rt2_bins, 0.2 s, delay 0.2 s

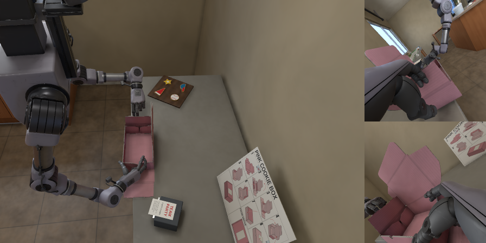R 284 -84 74, 12 98 -14, 99 -10 14, 96, tips 15 -17 120, 26 105 125, 5 106 125, -11 40 66, -27 38 60. L 339 192 126, -3 -35 -94, 9 93 -35, 52, tips 15 -13 125, 24 -80 126, 5 -79 125, -11 -40 66, -27 -38 59. Base. Camera 266 -819 1252, 22 61 -76, 97 -24 8

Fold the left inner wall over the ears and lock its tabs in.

0 128 128 130 128 128 128 0 128 128 128 128 128 128 128 128 128 128 128 128 128 128 128 126 108 118 138 126 128 113 128 128 128 128 128 128 128 127 128 128 128 128 128 128 128 128 128 128
